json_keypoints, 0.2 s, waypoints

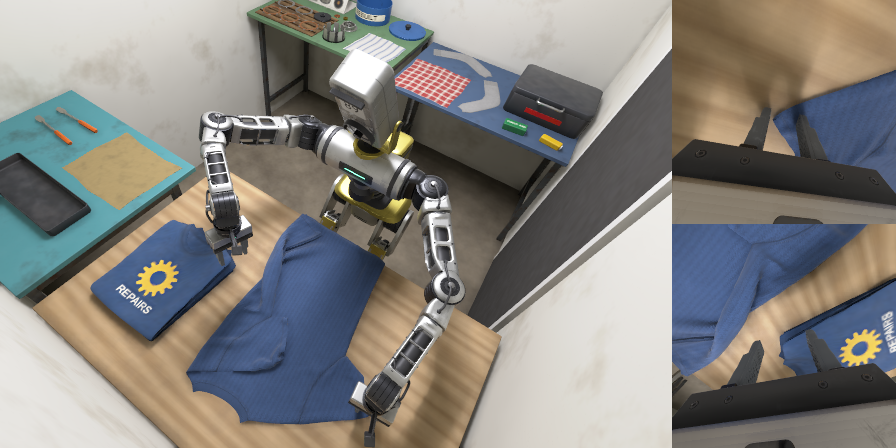R 497 -155 952, 7 0 -100, 94 -32 7, 60. L 594 371 794, 5 0 -100, 9 -100 1, 36. Base. Camera 822 322 1841, -53 -27 -80, -55 83 8
{"right": {"points": [488.3, -155.3, 1071.6, 459.6, -142.5, 949.2, 534.9, -168.1, 954.8]}, "left": {"points": [587.1, 371.4, 914.0, 596.2, 342.7, 794.4, 591.0, 398.9, 793.9]}, "base": [0.0, 0.0, 0.000]}

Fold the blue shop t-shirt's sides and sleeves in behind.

{"right": {"points": [489.0, -155.3, 1071.2, 460.2, -142.3, 948.8, 535.5, -168.0, 954.3]}, "left": {"points": [587.5, 370.8, 910.0, 596.3, 342.6, 790.3, 591.0, 399.0, 790.0]}, "base": [-0.1, 0.0, 0.000]}
